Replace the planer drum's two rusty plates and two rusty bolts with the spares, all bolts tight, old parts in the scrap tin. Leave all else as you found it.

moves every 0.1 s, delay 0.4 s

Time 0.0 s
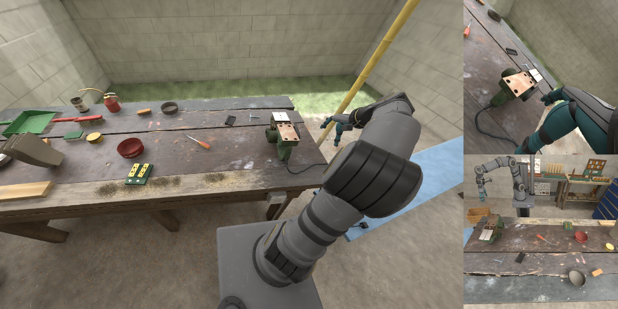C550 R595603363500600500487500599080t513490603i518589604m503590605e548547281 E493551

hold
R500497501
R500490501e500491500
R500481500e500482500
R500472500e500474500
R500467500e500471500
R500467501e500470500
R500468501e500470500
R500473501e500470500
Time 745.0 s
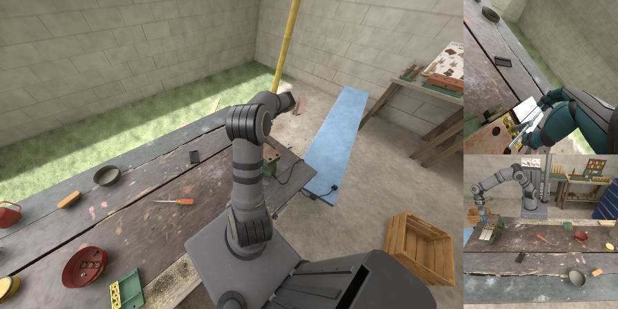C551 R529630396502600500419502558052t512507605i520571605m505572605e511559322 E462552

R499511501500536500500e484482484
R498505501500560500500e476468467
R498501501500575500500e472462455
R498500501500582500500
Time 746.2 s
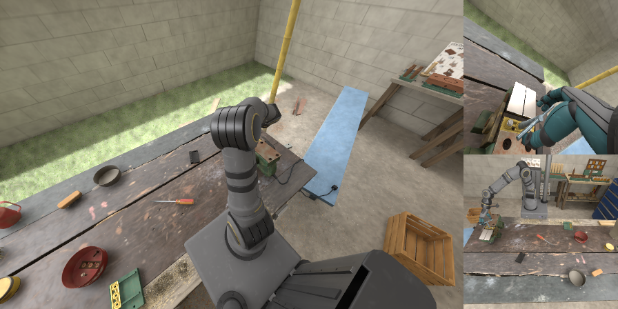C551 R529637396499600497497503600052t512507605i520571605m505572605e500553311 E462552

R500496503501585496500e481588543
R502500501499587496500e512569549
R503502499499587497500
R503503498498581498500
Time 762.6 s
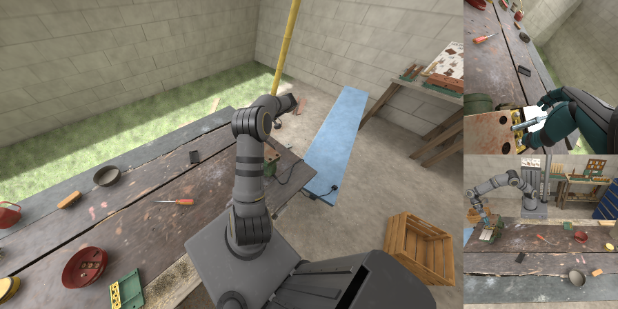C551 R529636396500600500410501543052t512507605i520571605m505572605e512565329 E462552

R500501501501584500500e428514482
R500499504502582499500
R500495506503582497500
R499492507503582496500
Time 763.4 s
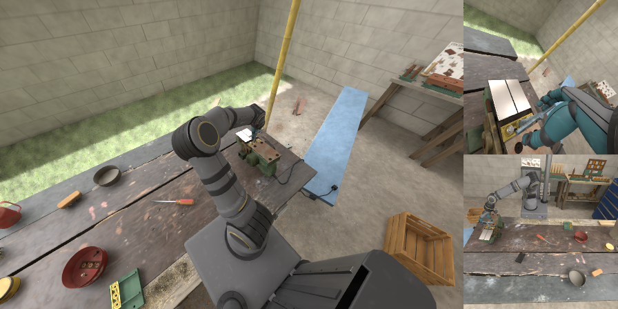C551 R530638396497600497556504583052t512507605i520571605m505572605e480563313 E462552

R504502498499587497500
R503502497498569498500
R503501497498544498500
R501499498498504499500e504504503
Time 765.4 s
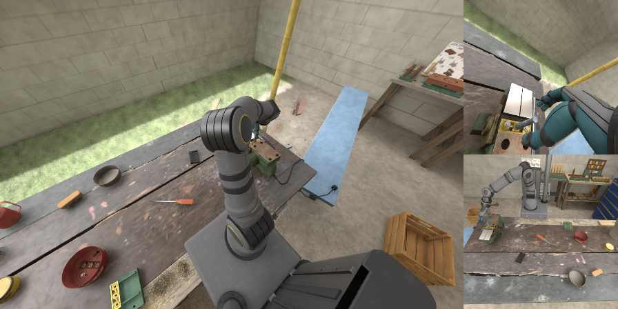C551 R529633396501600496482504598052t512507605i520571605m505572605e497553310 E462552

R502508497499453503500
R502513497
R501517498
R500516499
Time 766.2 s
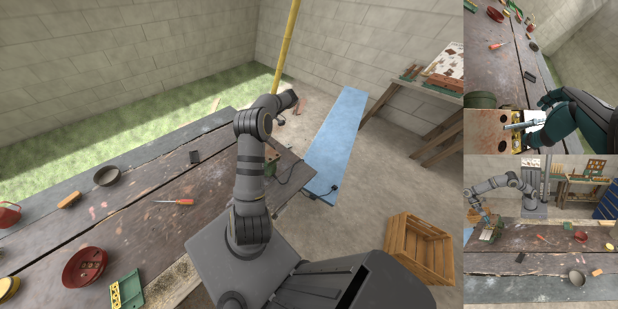C551 R530634396500600500402500519052t512507605i520571605m505572605e514568331 E462552

R500500500500504500500
R499500501500525499500
R498499502500549499500
R497499501500569500500e472463460
R497499501500580500500
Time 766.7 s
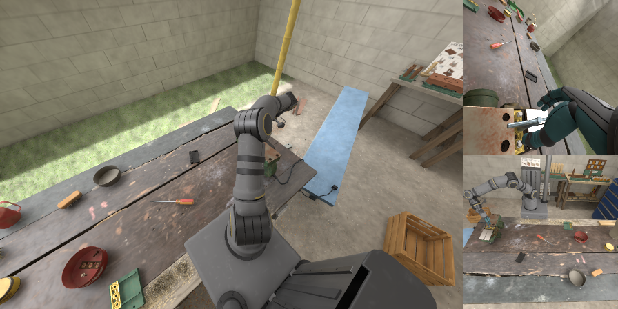C551 R530637396500600500402500519052t512507605i520571605m505572605e514568332 E462552

R498500500500584500500
R500500500500585500500
R500501500500585500500e451492467
R501501502501584500500
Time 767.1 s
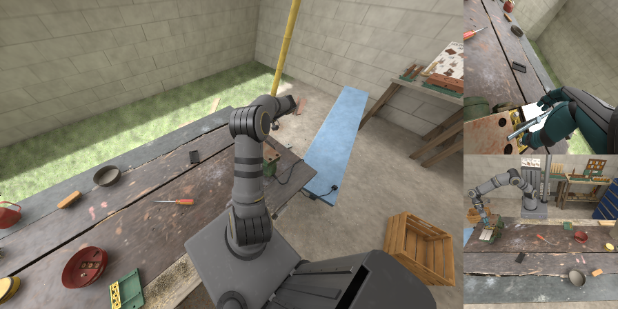C551 R529637396501600500415501553052t512507605i520571605m505572605e510562326 E462552

R500499504502582499500
R500495506503582497500
R500492506503582496500
R500493505502584496500e439606530
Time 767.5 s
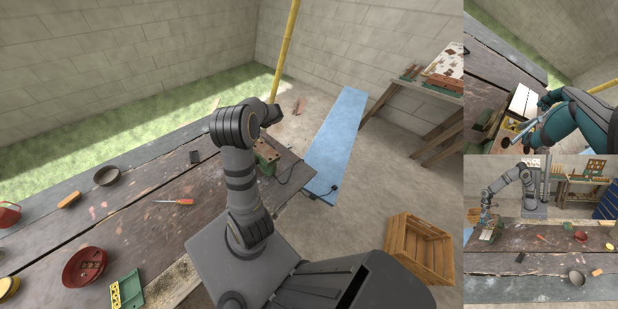C551 R529637396500600497487503599052t512507605i520571605m505572605e500554312 E462552

R500496503501585496500
R501499502500586497500
R502502500499587497500
R503502498498586498500
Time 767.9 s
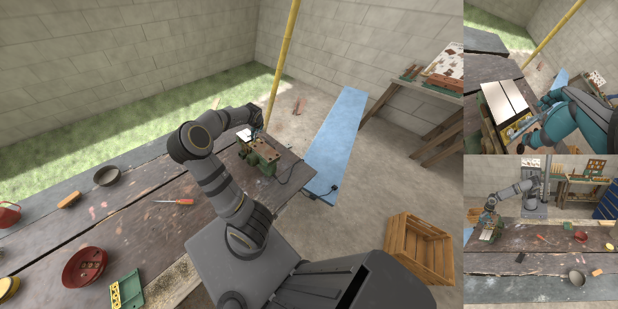C551 R530637397497600498566504575052t512507605i520571605m505572605e472571314 E462552

R504502497498567498500e552518543
R503500497498541498500e535510525
R501499498498500499500
R499498499499463500500e469497478
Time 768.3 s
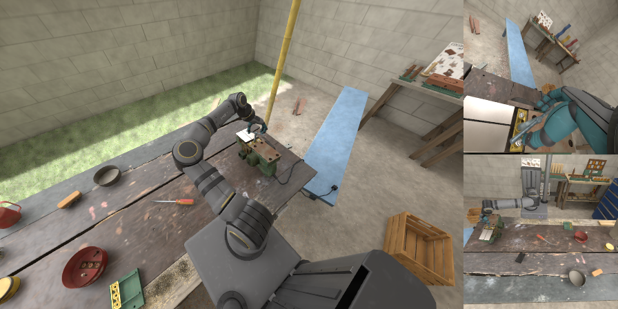C551 R530636398498600501600502497052t512507605i520571605m505572605e468595326 E462552

R497495500499436500500
R497491499500422500500
R497489499500417499500
R498489497500415498500e488433449
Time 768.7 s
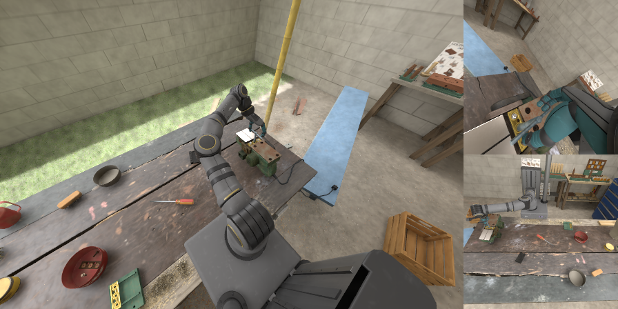C551 R531637397500600501584500446052t512507605i520571605m505572605e479599336 E462552

R499490497501415498500e517415454
R500492496501416498500
R500495496501417499500
R500497496501417499500
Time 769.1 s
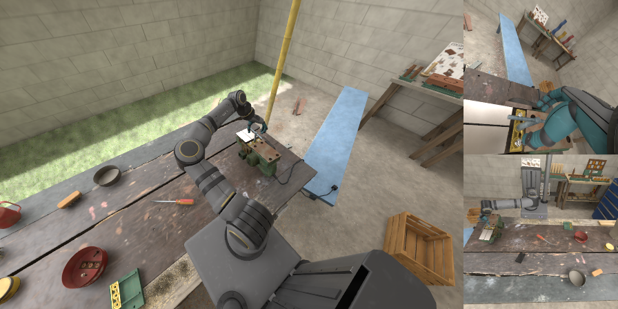C551 R530635398498600500599502513052t512507605i520571605m505572605e467592324 E462552

R500495498502415499500e597450492
R500491499504414500500e574480510
R500490500504413500500
R501493500504413502500
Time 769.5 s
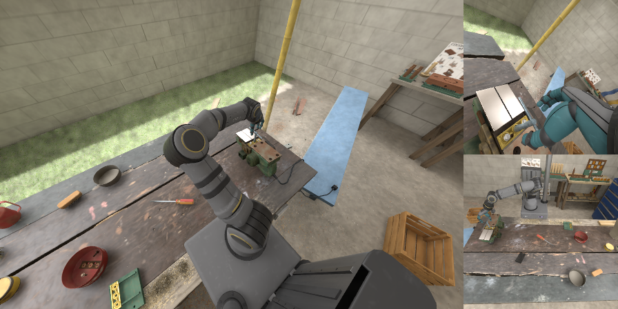C551 R529633397498600498553503585052t512507605i520571605m505572605e477565312 E462552

R502496500502413502500
R503499499501414503500
R503503498500431503500
R503509497499456503500
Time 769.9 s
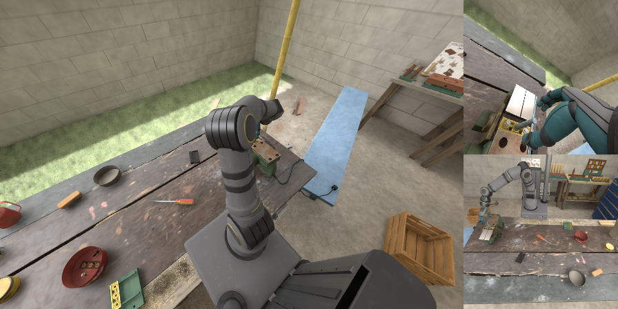C551 R529632396501600497469503595052t512507605i520571605m505572605e501554313 E462552

R502514497
R500517498e501512510
R499515500500515500500
R498510501500541500500
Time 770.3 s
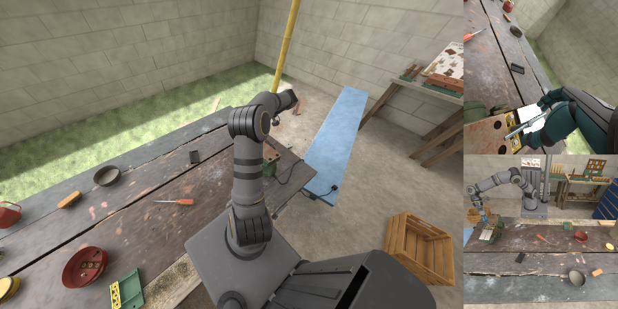C551 R529631396502600501407501537052t512507605i520571605m505572605e512563327 E462552

R498504502500564499500
R498501501500578500500e469462454
R498500500500583500500
R499500500500585500500
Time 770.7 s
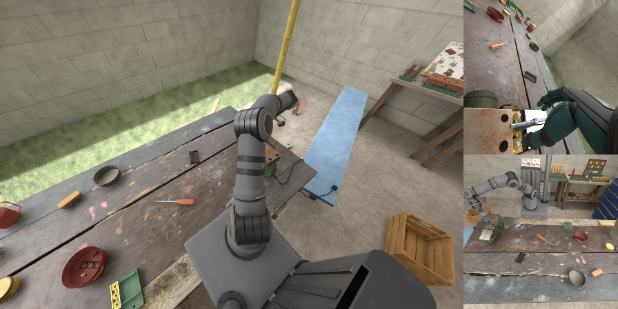C551 R530636396500600500402500522052t512507605i520571605m505572605e514568331 E462552

R500501500500585500500e455486462
R500501501500584500500
R501500503501583499500
R500496505503582498500
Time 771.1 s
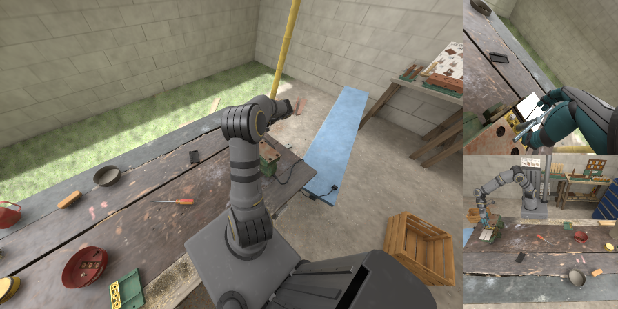C551 R529637397501600499440501580052t512507605i520571605m505572605e506558320 E462552

R500492506503583496500
R499492506503584496500
R500494504502585496500e465597536
R501498502500586496500e498579544
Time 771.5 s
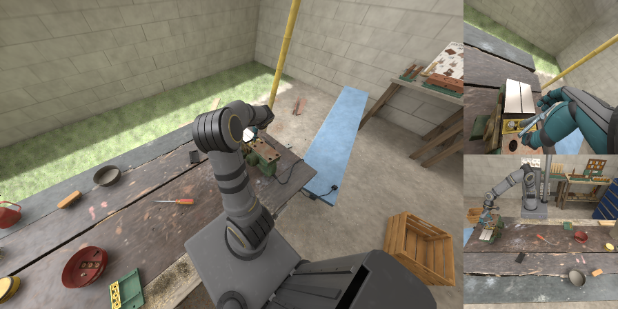C551 R529639396498600496523505597052t512507605i520571605m505572605e489557312 E462552

R502501500499587497500
R503502499498587497500
R503502497498574497500
R503500497498550498500
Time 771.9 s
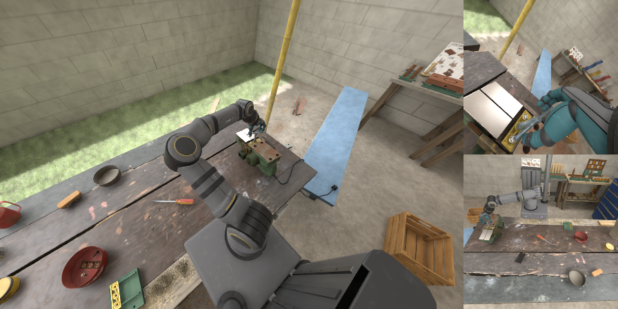C551 R530636398497600499589503546052t512507605i520571605m505572605e466584318 E462552

R502500497
hold
hold
hold
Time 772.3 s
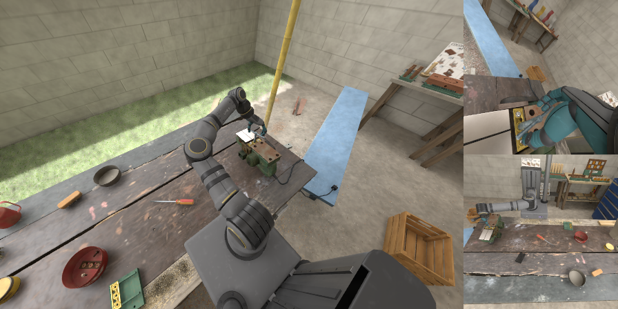C551 R530637398499600501592501461052t512507605i520571605m505572605e475598333 E462552

hold
R499499501500475500500e476500485
R498497501500450500500
R497494501500429500500e446484454
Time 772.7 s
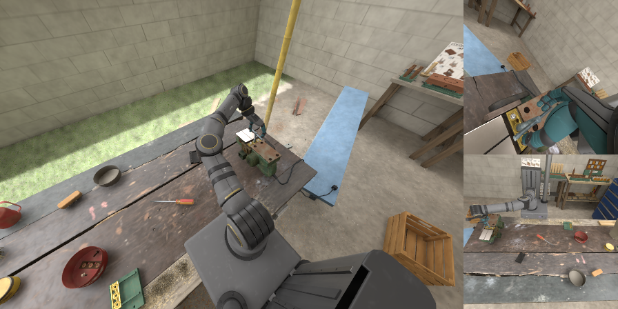C551 R531637397500600500581500441052t512507605i520571605m505572605e481599337 E462552

R497490499500419499500e452469448
R498488498500416499500e468451447
R499488497501414498500e492430450
R499489496501415498500
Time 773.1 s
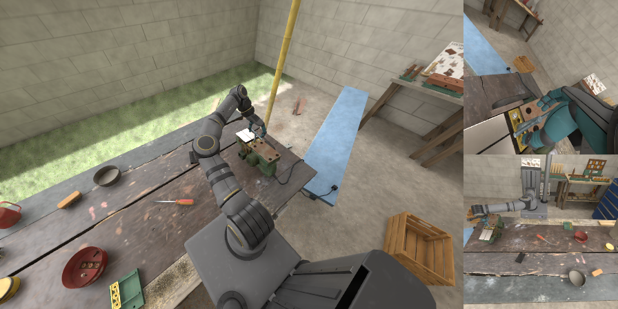C551 R530637398499600500590501456052t512507605i520571605m505572605e476598334 E462552

R500492496501417498500
R501496496501417499500
R501497496501417499500e604425480
R500494498503415499500e593456495
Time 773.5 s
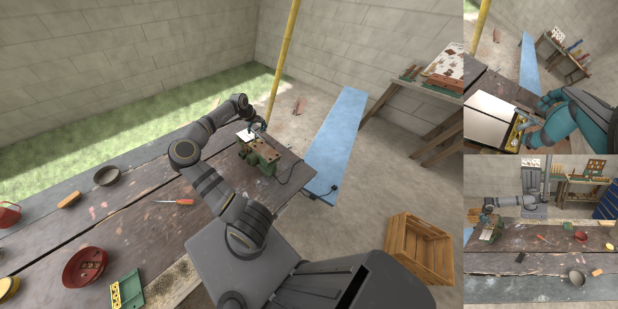C551 R529634398497600499592503539052t512507605i520571605m505572605e465586319 E462552

R499491500504414500500e570486514
R500491501504413501500e550508532
R501494500503413502500e540523545
R502497499502413502500e537535552
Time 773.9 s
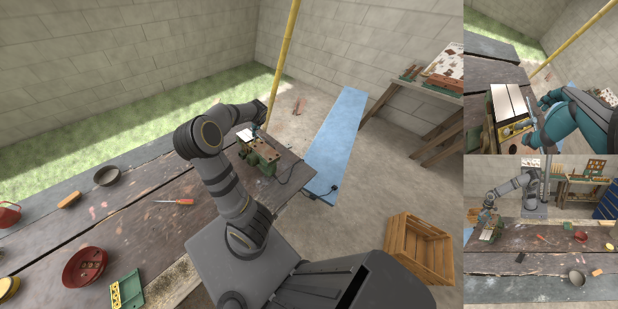C551 R529634396498600496530504595052t512507605i520571605m505572605e486558311 E462552

R503500498501416503500
R503505497500436503500
R503510497499461502500
R502515497499482502500
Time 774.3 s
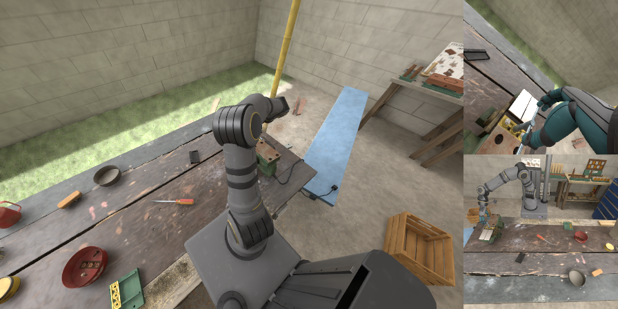C551 R529631396502600498444502583052t512507605i520571605m505572605e504556317 E462552

R501517498499496501500
R499514500499520500500
R498509501500546500500e480476478
R497504501500568500500e471464463
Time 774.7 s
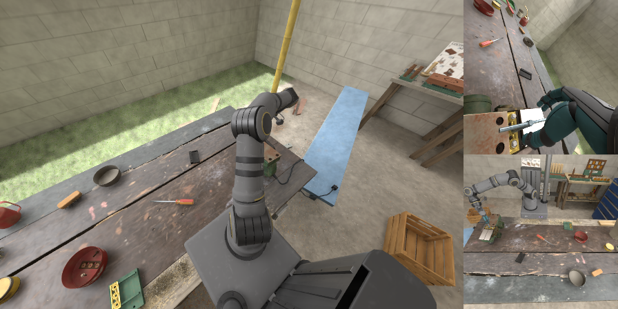C551 R529632396501600501403500524052t512507605i520571605m505572605e513566329 E462552

R497501501500579500500e467462453
R499500500500584500500
R500500501500586500500
R500501500500585500500e452490465
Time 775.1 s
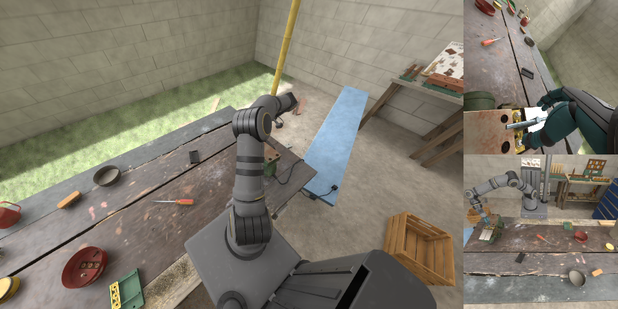C551 R530636396500600500406500535052t512507605i520571605m505572605e512566329 E462552

R500501501501584500500
R501499503502583499500
R500495505503582498500
R500492507503582496500
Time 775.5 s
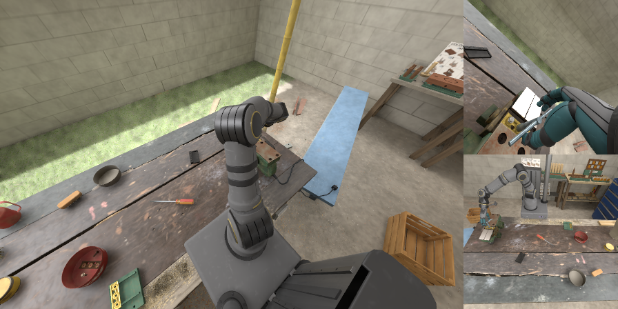C551 R529637396500600498463502593052t512507605i520571605m505572605e503555316 E462552

R499492506502584496500
R500495504501586496500e473594538
R502499501500587497500e505575546
R503501499499587497500
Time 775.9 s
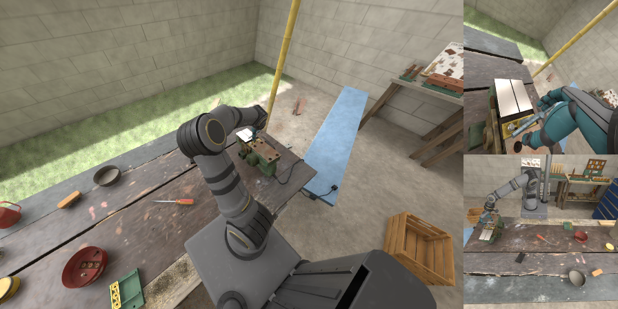C551 R530639396497600497547504588052t512507605i520571605m505572605e480563313 E462552

R504502498498586498500
R503501497498569498500
R503501497498544498500
R501499498498504499500
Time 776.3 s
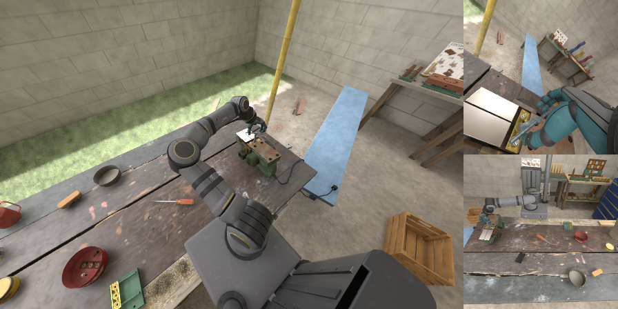C551 R530636398497600501598503521052t512507605i520571605m505572605e466591322 E462552

R499498500499467500500e472497479
R497495500499438500500
R497492500500423500500
R497489499500417499500e463457447
